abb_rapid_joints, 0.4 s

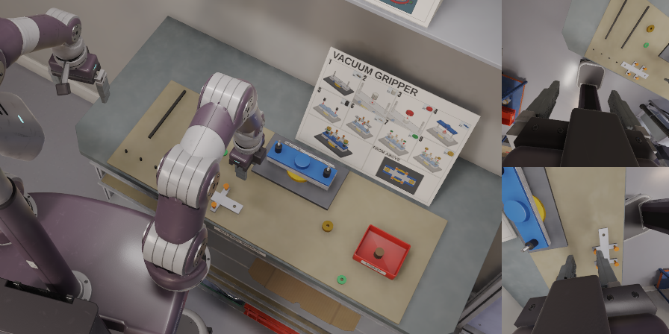R joints 9 28 44 89 -1 18 97, 415 -246 149, 0 -1 -100, -97 26 0, 40. L joints -8 1 28 102 0 49 8, 396 143 370, 0 0 -100, 0 -100 0, 94. Torso joints 920. Base. Camera -349 -407 1627, 46 9 -88, 25 -97 3
T_ROB_R: MoveAbsJ [8.9,28.4,43.9,89.0,-1.3,18.4,97.4], vmax, fine, tool0;
T_ROB_R: g_MoveTo 40.2;
T_ROB_L: MoveAbsJ [-7.7,0.7,28.2,101.9,0.2,48.9,7.6], vmax, fine, tool0;
T_ROB_L: g_MoveTo 94.0;
Set_torso [920.2];
Set_base [0.0,0.0,0.0];

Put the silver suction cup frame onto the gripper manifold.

T_ROB_R: MoveAbsJ [-3.3,29.4,48.3,91.7,0.2,10.7,108.2], vmax, fine, tool0;
T_ROB_L: MoveAbsJ [-7.7,0.8,28.2,101.8,0.3,48.9,7.5], vmax, fine, tool0;
